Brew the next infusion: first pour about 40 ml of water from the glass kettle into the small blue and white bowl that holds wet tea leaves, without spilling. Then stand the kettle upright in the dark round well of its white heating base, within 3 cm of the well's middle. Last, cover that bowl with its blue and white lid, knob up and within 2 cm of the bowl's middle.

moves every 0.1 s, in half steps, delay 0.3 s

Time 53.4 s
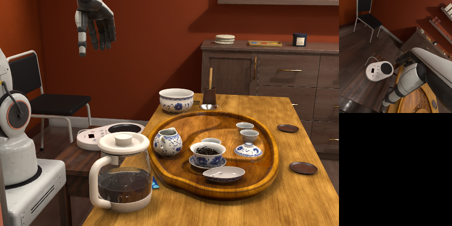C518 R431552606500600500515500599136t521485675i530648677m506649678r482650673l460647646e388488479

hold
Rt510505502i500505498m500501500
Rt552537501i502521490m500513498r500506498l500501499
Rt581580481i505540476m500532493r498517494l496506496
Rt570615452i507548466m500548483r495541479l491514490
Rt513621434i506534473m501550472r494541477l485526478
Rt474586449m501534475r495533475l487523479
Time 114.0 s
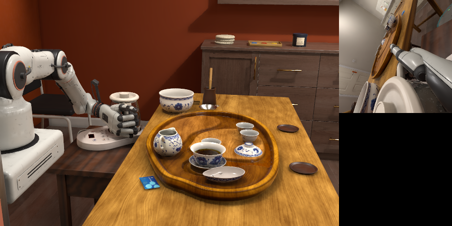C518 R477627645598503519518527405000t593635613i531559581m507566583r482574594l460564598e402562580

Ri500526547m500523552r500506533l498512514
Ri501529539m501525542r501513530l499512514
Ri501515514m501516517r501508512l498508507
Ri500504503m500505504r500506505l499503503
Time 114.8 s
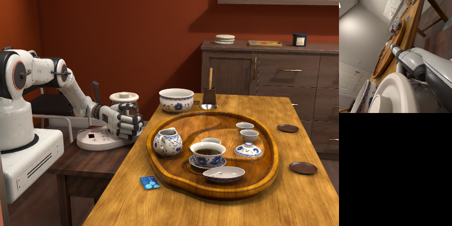C518 R477626645598503519518517403000t592636613i532589633m507591640r483585633l457578615e401568580

R499458474493500499500i500509506m500510506r500509507l499507505
R499440483496502500500i501514508m500516509r499516508l498512509
R500424491i501514506m500515507l498511508
R499410494i501511505m500512506r499511505l498508505
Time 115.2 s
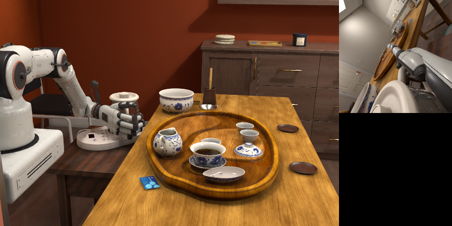C518 R477622641598503520519511403000t591636613i532597640m507601648r482594641l457584621e402556581

R499400494i500506503m500506503
R499396494
R499396494l500501500
R500414496
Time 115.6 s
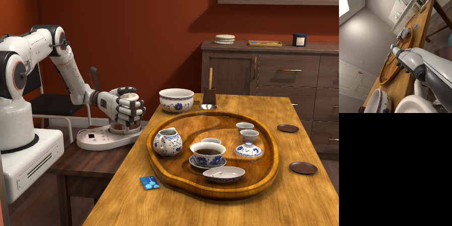C518 R477604639598504520519510402000t591636613i533614648m507619658r481610650l455596630e402537580

R499438498
R499468498501502497500
hold
R501498497
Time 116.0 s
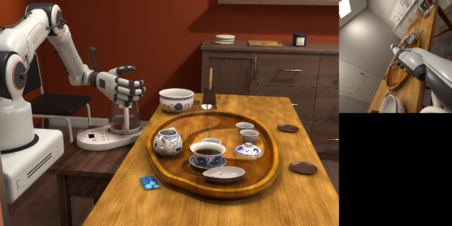C518 R476586638598504519519510402000t591636613i533614649m507619658r481611650l455597630e401523576

hold
hold
hold
Rt503497502i499501503m500499500
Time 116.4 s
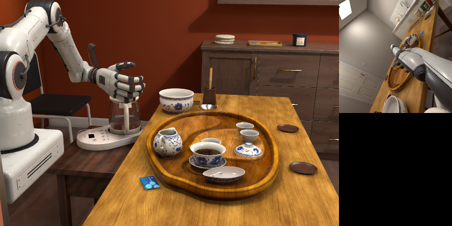C518 R476584638598503519518510402000t591636613i533614649m507619658r481611650l455597630e401522576

Rt516471519i497508516m500487496r500494498l500499499
Rt509427546i493520526m500462480r501474492l502490496
Rt470389559i491529521m501450461r503454471l508469482
Rt421382541i492523509m502462460r504457454l512462468
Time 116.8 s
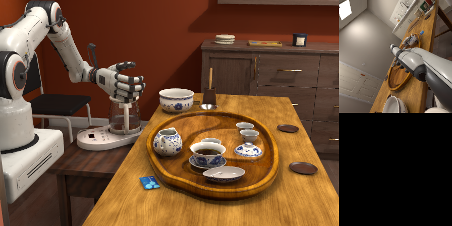C518 R476584638598503519518510402000t597629619i532617655m507616657r481610650l455597629e401523576

Rt429424518i496509502r503475460l518473466
Rt456468501i498502500m501496490l510491478
Rt486486496m501497492r501499491l503498488
Rt492492498i500501500r501499494l502500494
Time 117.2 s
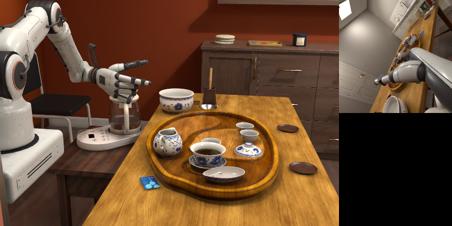C518 R476584638598503519518510402087t538498679i522649676m508565613r485560605l468558598e401523576

R506498493499498503500t495503500i500494502m500498496l500500496
R515498480494496507500t497513501i500489502
R530496465490492513500t499513500i500489501
R542496451487490519500t500510500i500489500
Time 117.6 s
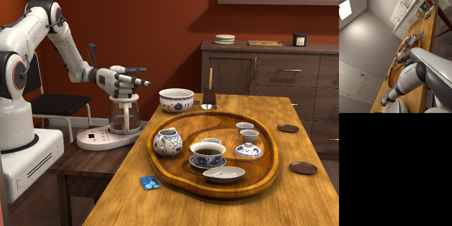C518 R477584638598504519519510402096t522487676i521647677m509562605r486557595l470556585e402522576

R550494441483488525500t500510500i500490500
R558494433482486528500t500512500i500488500
R562494429480486529500t500511500i500489500
R563496426479486531500t500510500i500490500
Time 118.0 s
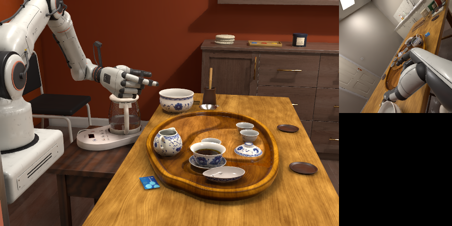C518 R485585628595519526526503403072t521503677i521631678m509562605r486557594l469556585e405507568

R564496428479486531500t500509499i500489497
R564494428478486529500t500509495i500489492
R565494430478486529500t500509489i501488484
R567494429479486531500t501509483i502488482
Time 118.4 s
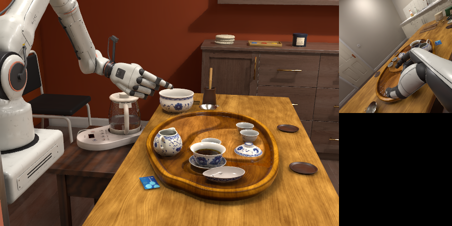C518 R499586614585543532537495407050t521517677i521616678m509562605r486557594l469556585e412490554

R565494430478486529500t501505489i502492487
R565494430480486529500t501504491i501497495
R566496431480486529500t501506494i500501499
R568494431480484529500t501509494i500498499m500500499r500500498l501500499
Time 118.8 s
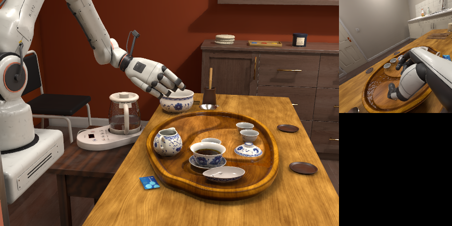C518 R513586598569565532549490414030t523529661i524599657m509562605r486557594l469556585e417479538

R566496431480484529500t500500498i500499500m501500500r500500499l501500500
R568496431479486527500t499497502i500498500m501500500
R569496432477486528500t500499500i500500501m500500501r500500501
R567496435479484527500
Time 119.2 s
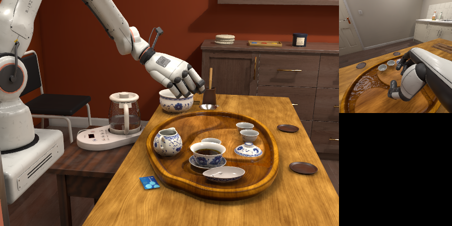C518 R526587583549583527562489422023t523536654i524598656m509562605r486557593l470556584e422474526

R569500434479484527500i500501500
R572504431479486527500
R573514428479486527500
R572526426481486526500
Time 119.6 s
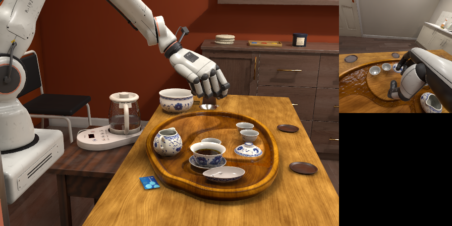C518 R540589568526595517573492432024t523535655i524598657m509562606r486557594l470556585e429475521

R571538427483488521500
R565550434487490515500
R551556447491494509500
R537554460
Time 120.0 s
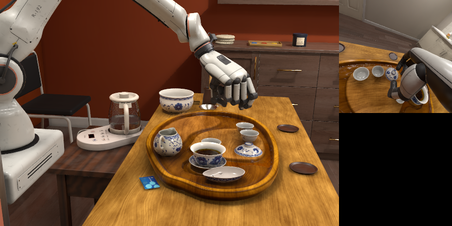C518 R555595552505600504580499441024t523535654i524599657m509562606r486557594l470556585e443482519

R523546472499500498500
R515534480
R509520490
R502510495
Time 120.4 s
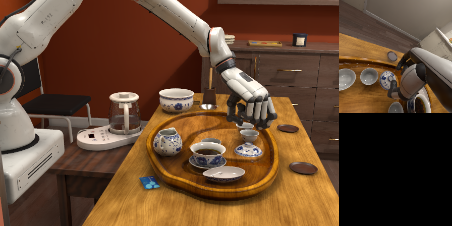C518 R564607542499600500582501443024t523535654i524599657m509562606r486557594l470556585e453490519

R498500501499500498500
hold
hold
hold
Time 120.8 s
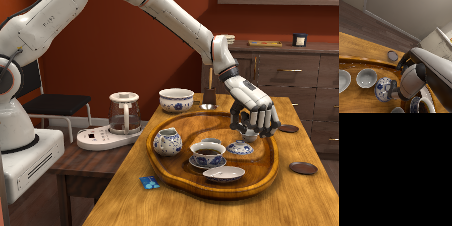C518 R565610541499600500582501443024t523535654i524599657m509562606r486557594l470556585e454492518

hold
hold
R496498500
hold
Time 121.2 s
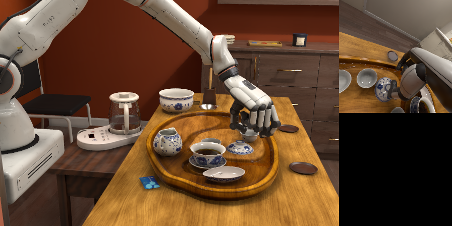C518 R565610541500600500582500443024t523535654i524599657m509562606r486557594l470556585e454492519

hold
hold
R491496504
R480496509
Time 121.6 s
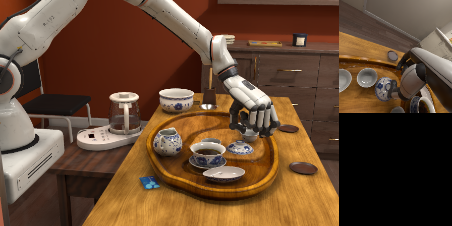C518 R565610541500600500582500443024t523535654i524599657m509562606r486557594l470556585e454491519

R470500516
R466508517
R470510516
R478510510
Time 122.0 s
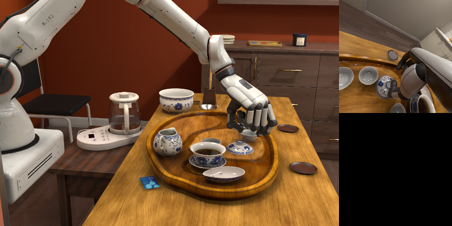C518 R561610543500600500582500443024t523535654i524599657m509562606r486557594l470556585e452490519

R489506505
hold
R497498499
hold
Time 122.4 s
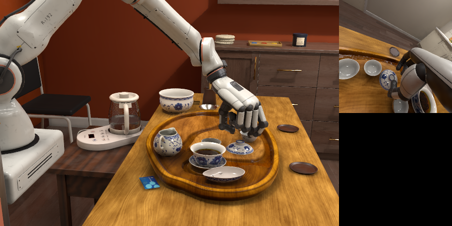C518 R557612545500600500582500443024t523535654i524599657m509562606r486557594l470556585e451489521

hold
hold
R499500498
R499504498
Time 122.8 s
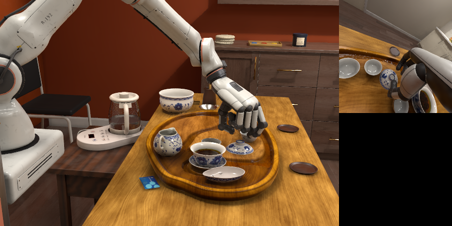C518 R557612545500600500582500443024t523535654i524599657m509562606r486557594l470556585e451489521

R499508498
R498508501
R498506501
R499506498
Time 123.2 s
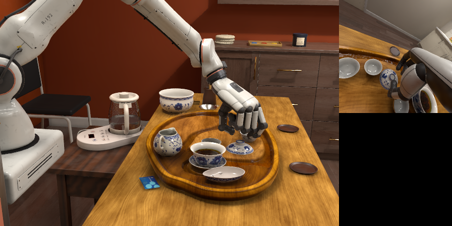C518 R557613545500600500582500443024t523535654i524599657m509562606r486557594l470556585e451490521

R499508498
R497508499
R498508501
R497508499
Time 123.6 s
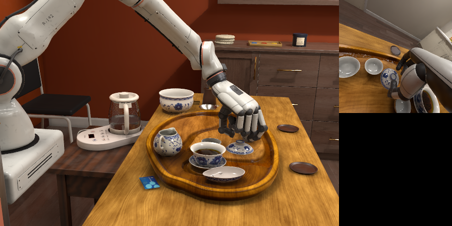C518 R557615545500600500582500443024t523535654i524599657m509562606r486557594l470556585e452491521

R497508499
R497508499
R500508500
R500508500
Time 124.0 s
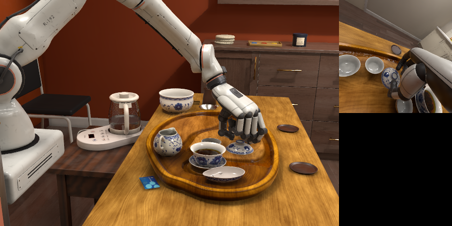C518 R557617545500600500582500443024t523535654i524599657m509562606r486557594l470556585e453491521

R497508499
R497508499
R497506499
R497498499
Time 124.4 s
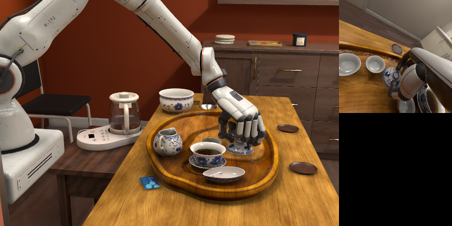C518 R557620545500600500582500443024t523535654i524599657m509562606r486557594l470556585e454492522

hold
Ri500499500
hold
hold
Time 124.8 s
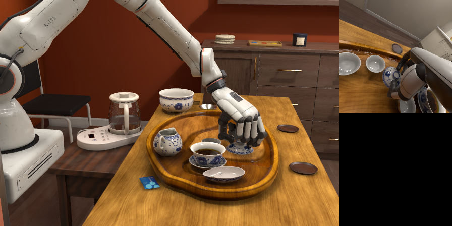C518 R557620545500600500582500443024t523535654i524599656m509562606r486557594l470556585e454493522

hold
hold
R498496501t500503500i500497500
Rt501505500i501495500
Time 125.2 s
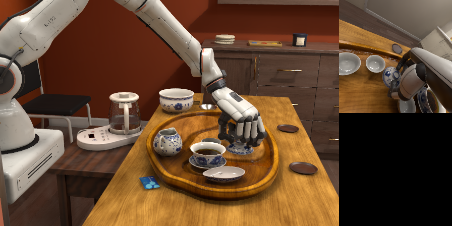C518 R557620545500600500582500443024t523535654i524598656m509562606r486557594l470556585e454493522

hold
Rt501503500i501495500
Ri500495500
Rt500502500i500495500
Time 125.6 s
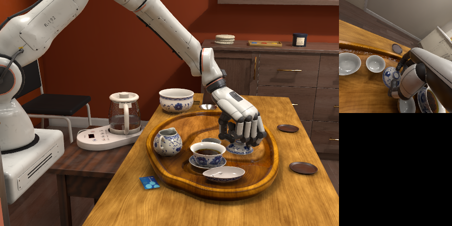C518 R557620545500600500582500443018t524539654i524595656m509562606r486557594l470556585e453492522

Rt500502500i500495500
Rt500503500i501495500
Rt500504500i501495500
Ri501495500
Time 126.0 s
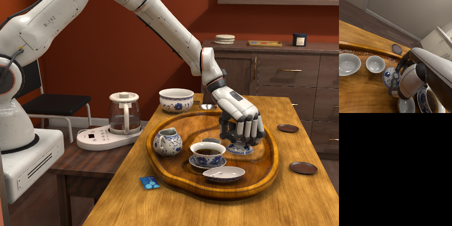C518 R557619545500600500582500443015t524540655i524591657m509562606r486557594l470556585e453492522

Rt500504500i500494500
Rt500499500
Ri500494499
Ri501494499
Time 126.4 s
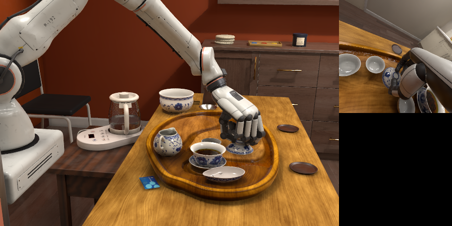C518 R557619545500600500582500443012t524542655i525589657m509562606r486557594l470556585e453492522

Ri501494499
Rt500503499i500499499
Rt501506499i500498499m500500498r500500498l500500499
Rt501509498i501496498m500499495r500500496l500500496
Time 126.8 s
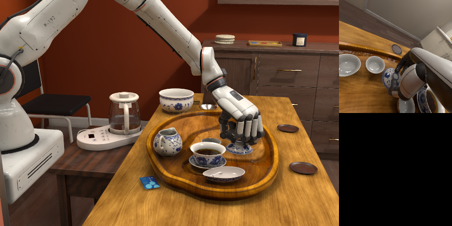C518 R557619545500600500582500443012t524540655i525585657m509562606r486557594l470556585e453492522

R497504497i501494498r500500496l501500496
Rt501508498m500500495r500500496l501501496
Rm500500495r500500496l501501496
Rr499500496
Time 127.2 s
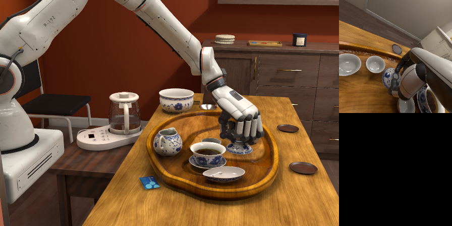C518 R557619546500600500582500443010t524542655i526585656m509561601r486557590l470556581e453492522

Rm500500496r499501496l500501497
Rm500500496r500501496l500501497
hold
Rm500501496r500501496l500501497
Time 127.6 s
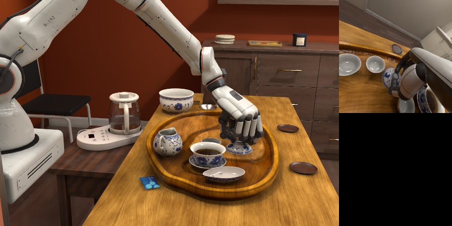C518 R557619546500600500582500443010t524542655i525585656m509561596r486557586l470557577e453492522

R498496496
R498486496
R497470499m500502498r499502499l500501499
R498456501t501504499i501496499
